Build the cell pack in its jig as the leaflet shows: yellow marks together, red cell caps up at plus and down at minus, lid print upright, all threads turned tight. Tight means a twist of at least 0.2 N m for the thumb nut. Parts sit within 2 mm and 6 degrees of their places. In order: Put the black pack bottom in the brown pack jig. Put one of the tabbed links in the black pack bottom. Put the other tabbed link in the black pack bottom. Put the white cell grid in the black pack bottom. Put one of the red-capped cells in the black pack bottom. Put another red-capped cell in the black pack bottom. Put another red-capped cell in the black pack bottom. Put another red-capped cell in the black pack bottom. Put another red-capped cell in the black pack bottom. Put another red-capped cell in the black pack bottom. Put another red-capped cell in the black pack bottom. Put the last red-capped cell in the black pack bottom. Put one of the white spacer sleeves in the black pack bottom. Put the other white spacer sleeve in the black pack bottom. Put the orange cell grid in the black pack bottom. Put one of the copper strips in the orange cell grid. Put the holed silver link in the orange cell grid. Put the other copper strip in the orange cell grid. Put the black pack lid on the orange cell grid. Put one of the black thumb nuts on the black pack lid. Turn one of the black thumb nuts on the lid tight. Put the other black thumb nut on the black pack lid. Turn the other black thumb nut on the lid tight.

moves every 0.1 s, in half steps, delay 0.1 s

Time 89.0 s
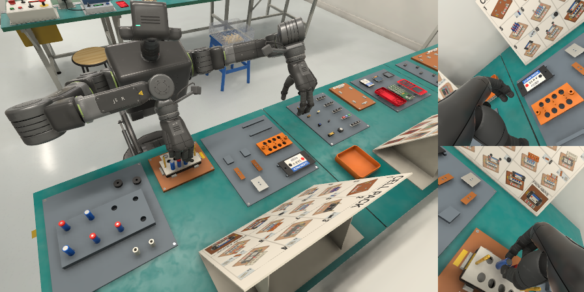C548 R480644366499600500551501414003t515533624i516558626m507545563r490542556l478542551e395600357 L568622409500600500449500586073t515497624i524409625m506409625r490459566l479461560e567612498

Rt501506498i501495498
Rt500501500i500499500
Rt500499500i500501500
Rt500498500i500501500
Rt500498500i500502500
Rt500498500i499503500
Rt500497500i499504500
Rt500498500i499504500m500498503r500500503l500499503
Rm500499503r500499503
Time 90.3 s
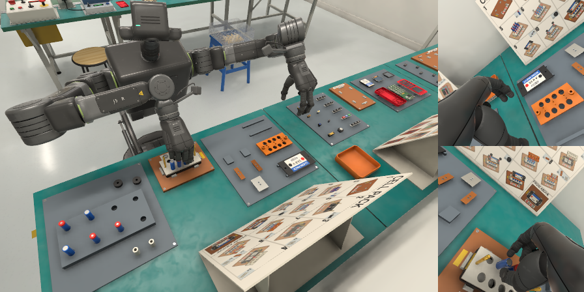C548 R480643366499600500551501414011t515528624i515565626m507543570r491540563l479539557e395600357 L568622409500600500449500586073t515497624i524409625m506409625r490459566l479461560e567612498

R468460457m500500502r500500502l500500502
R449472431m499500502r500500502
R438482415m499500502e425520497
R435490410e423524500
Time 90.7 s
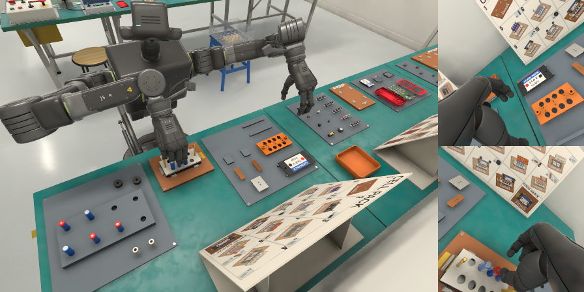C548 R475636359499600500551501414011t515528624i515565626m506543573r490540565l479539559e388600357 L568621409500600500449500586073t515497624i524409625m506409625r490459566l479461560e567612498

R434494408e426528501
R435498410e433528505
R435500410499500498500e440524508
R432502408
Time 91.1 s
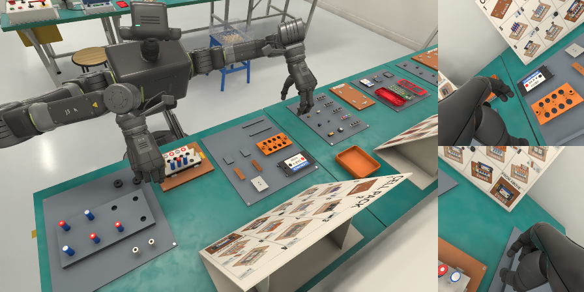C548 R463635341499600500551501414011t515528624i515565626m506543574r490540566l478539559e373605357 L568621409500600500449500586073t515497624i524409625m506409625r490459566l479461560e567612498

R432504408
R438504415
R447506425
R457506441
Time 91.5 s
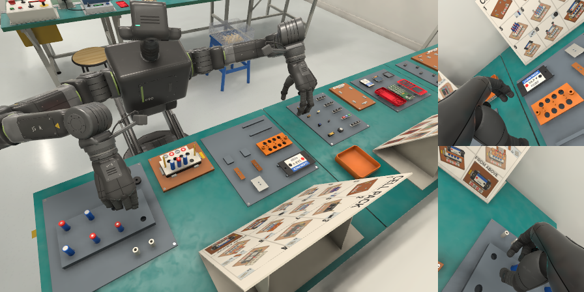C548 R450636322500600501551501414011t515528624i515565626m506543574r490540566l478539559e363610359 L568621409500600500449500586073t515497624i524409625m506409625r490459566l479461560e567612498

R468508457
R479506475
R489502489
hold
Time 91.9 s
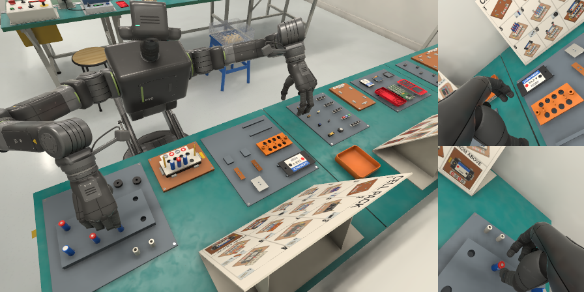C548 R443638312500600500551500414011t515528624i515565626m506543574r490540566l478539559e359613360 L568621409500600500449500586073t515497624i524409625m506409625r490459566l479461560e567612498

hold
hold
hold
R501512502
R501524502
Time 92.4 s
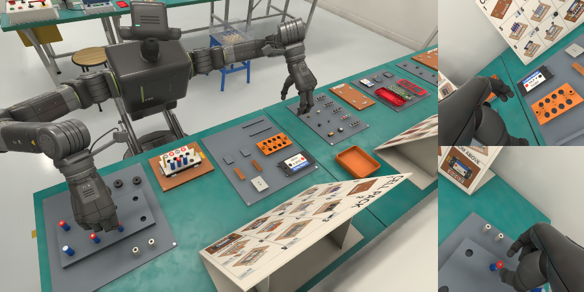C548 R443638312500600500551500414011t515528624i515565626m506543574r490540566l478539559e359613360 L568621409500600500449500586073t515497624i524409625m506409625r490459566l479461560e567612498

R498528501e494504502
R498522501e498502501
R498518501
R499516502
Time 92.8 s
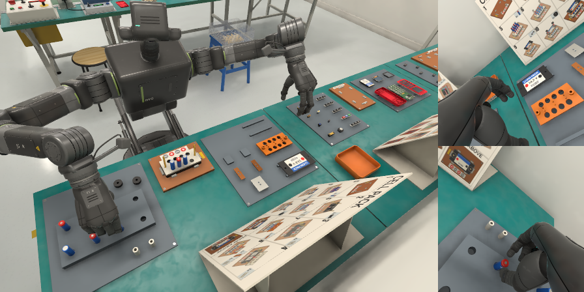C548 R443644312500600500551500414011t515528624i515565626m506543574r490540566l478539559e358615360 L568621409500600500449500586073t515497624i524409625m506409625r490459566l479461560e567612498

R499510502
hold
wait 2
Rt500504500i501493499
hold
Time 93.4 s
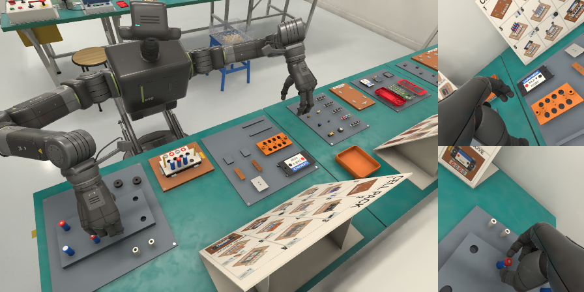C548 R443646312500600500551500414010t515528624i515564626m506543574r490540566l478539559e358616360 L568621409500600500449500586073t515497624i524409625m506409625r490459566l479461560e567612498

Rt500504500
Rt500504500i500496500
Rt500502499i500498499
Rt501506498i501494498m500500498r500500498l500500499
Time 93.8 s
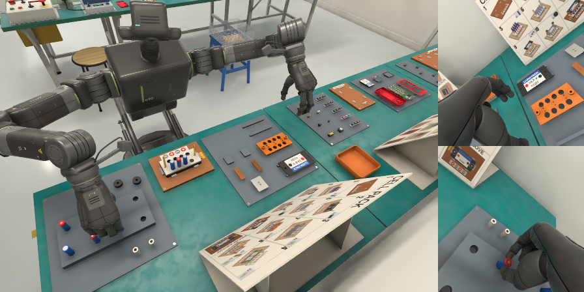C548 R443646312500600500551500414004t515532625i516559626m506543574r490540566l478539559e358615360 L568621409500600500449500586073t515497624i524409625m506409625r490459566l479461560e567612498

Rt501510497i502490496m501500497r500500497l501500497
Rr500500497
R499488502i501490497m500500497r500500497l501501497
R501472502t501510497m500500497r500500497
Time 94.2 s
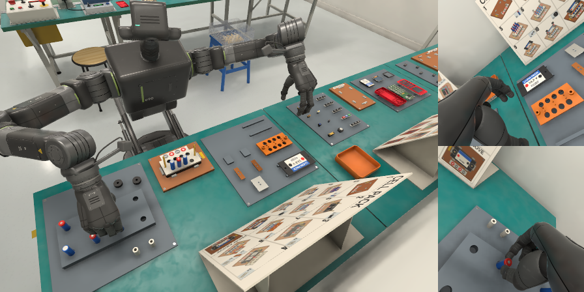C548 R443646312500600500551500414003t515533624i516557625m507543571r490540563l479540557e358615360 L568621409500600500449500586073t515497624i524409625m506409625r490459566l479461560e567612498

R510460516m500500497r500500497l500500498
R528460542m500500497r500500497l500500498
R544462565
R556464578m500500497r500501497l500501498e539470492
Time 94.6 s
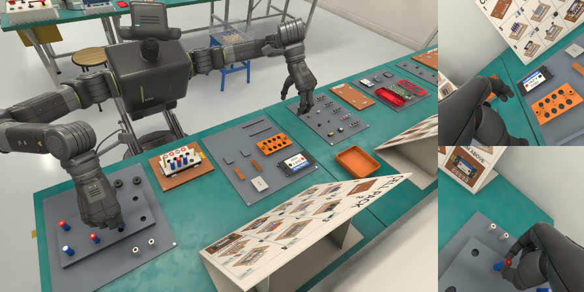C548 R446639317500600500551500414003t515533624i516557625m507544567r490540559l479540554e361612359 L568621409500600500449500586073t515497624i524409625m506409625r490459566l479461560e567612498

R559468582e544466493
R559470584m500500497l500501498e549466491
R559472584e556468493
R559474584m500501498r499501499e559468495
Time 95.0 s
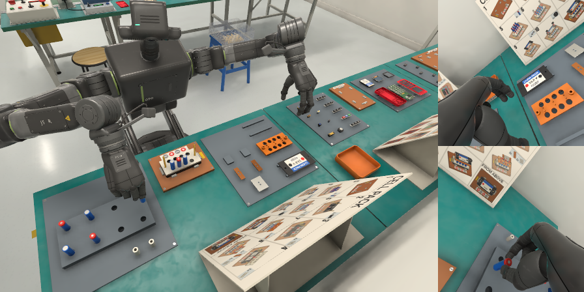C548 R458633333500600500551500414003t515533624i516557625m507544564r490541557l478541552e370605358 L568622409500600500449500586073t515497624i524409625m506409625r490459566l479461560e567612498

R560474585e564466498
R558478586e565464502
R560482585
R560484585
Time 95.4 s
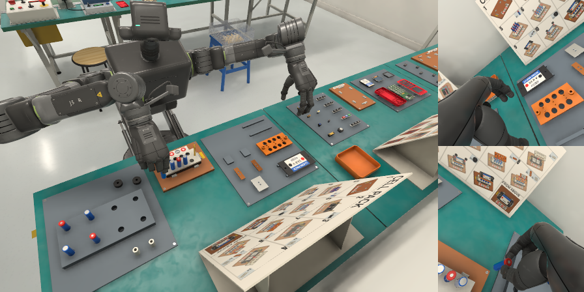C548 R471629350500600500551500414003t515533624i516557625m507545563r490542556l478542551e383598358 L568622409500600500449500586073t515497624i524409625m506409625r490459566l479461560e567612498

R557492584
R557504582
R545524567e563486510
R525544539
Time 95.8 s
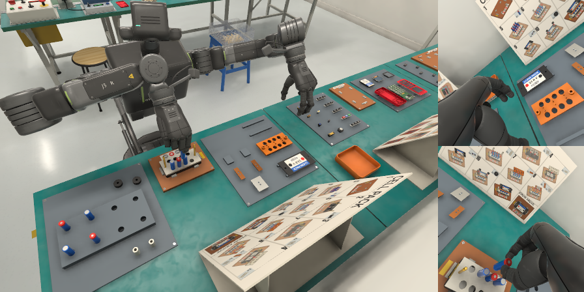C548 R483629367500600500551500414003t515533624i516557625m507545563r490542556l478542551e398593360 L568621409500600500449500586073t515497624i524409625m506409625r490459566l479461560e567612498

R506550515
R499544502
R498528501
hold
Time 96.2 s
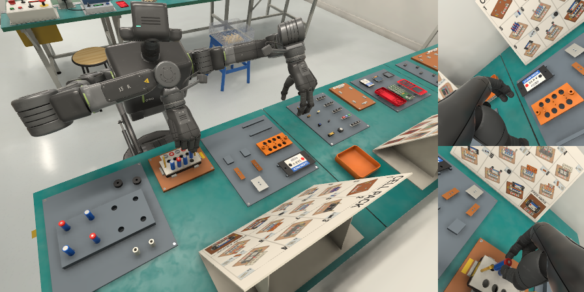C548 R485637370500600500551500414003t515533624i516557625m507545563r490542556l478542551e400596359 L568622409500600500449500586073t515497624i524409625m506409625r490459566l479461560e567612498

hold
hold
hold
R498502501499500498500
R498504501499500496500
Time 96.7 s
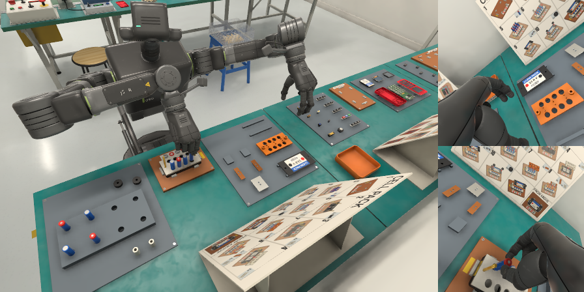C548 R485639370500600500551500414003t515533624i516557625m507545563r490542556l478542551e400597359 L568621409500600500449500586073t515497624i524409625m506409625r490459566l479461560e567612498

R498506499499500496500
R497504497
R498504499
R498504499
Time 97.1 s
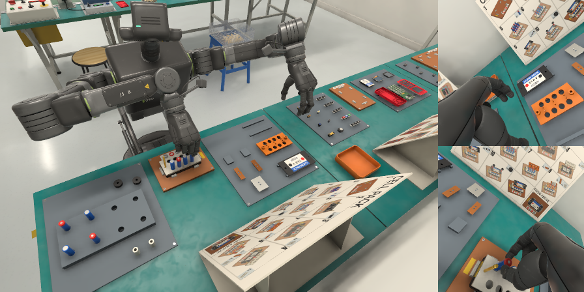C548 R485640369502600500551499414003t515533624i516557625m507545563r490542556l478542551e399598358 L568622409500600500449500586073t515497624i524409625m506409625r490459566l479461560e567612498

hold
R496500501
R496498501
Rt500509497i502490496r500501500
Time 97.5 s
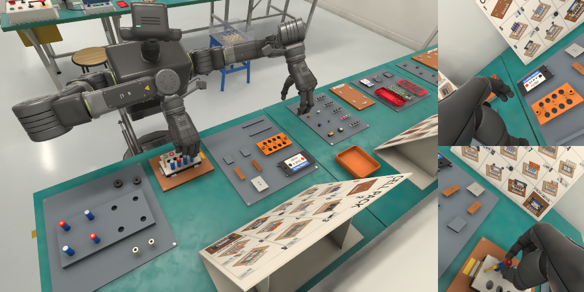C548 R485641369502600500551499414003t515533624i516558625m507545563r490542556l478542551e399598358 L568622409500600500449500586073t515497624i524409625m506409625r490459566l479461560e567612498

hold
R498502501
R499508502
R497512503
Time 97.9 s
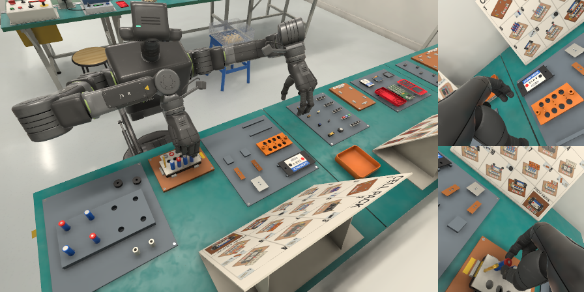C548 R485642369502600500551499414003t515533624i516557625m507545563r490542556l478542551e399599358 L568621409500600500449500586073t515497624i524409625m506409625r490459566l479461560e567612498

R496510501
R498506499
hold
hold
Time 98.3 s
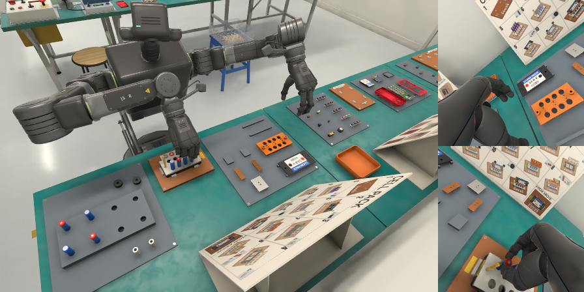C548 R485644369502600500551499414003t515533624i516557625m507545563r490542556l478542551e399600357 L568622409500600500449500586073t515497624i524409625m506409625r490459566l479461560e567612498

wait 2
Rt500505499i500495499
Rt500501500i500500501
Rt500499500i500501500
Rt500498500i500501499
